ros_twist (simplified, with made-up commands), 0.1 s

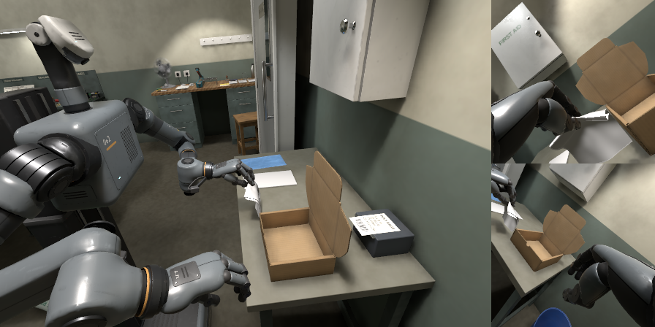R 419 -398 189, 32 13 -94, 87 36 34, 28, tips 16 25 124, 26 69 125, 6 69 124, -15 70 121. L 507 14 149, 70 -5 -71, -71 4 -70, 0, tips 16 -37 125, 24 -53 126, 6 -52 126, -13 -40 59. Base. Camera 469 -660 589, 4 88 -47, 99 -9 -8

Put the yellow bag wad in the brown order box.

right_twist: {linear: {x: 0.000, y: 0.000, z: 0.000}, angular: {x: 0.00, y: 0.00, z: 0.00}}
right_gripper: {position: 0.028}
right_thumb: {thumb_x: 0.000, thumb_y: 0.000, thumb_z: 0.000}
right_index: {index_x: 0.000, index_y: 0.000, index_z: 0.000}
right_middle: {middle_x: 0.000, middle_y: 0.000, middle_z: 0.000}
right_ring: {ring_x: 0.000, ring_y: 0.000, ring_z: 0.000}
left_twist: {linear: {x: 0.170, y: -0.124, z: 0.103}, angular: {x: -0.04, y: -0.06, z: -0.25}}
left_gripper: {position: 0.000}
left_thumb: {thumb_x: 0.000, thumb_y: 0.000, thumb_z: 0.000}
left_index: {index_x: 0.000, index_y: 0.000, index_z: 0.000}
left_middle: {middle_x: 0.000, middle_y: 0.000, middle_z: 0.000}
left_ring: {ring_x: 0.000, ring_y: 0.000, ring_z: 0.000}
cmd_vel: {linear: {x: 0.000, y: 0.000}, angular: {z: 0.00}}
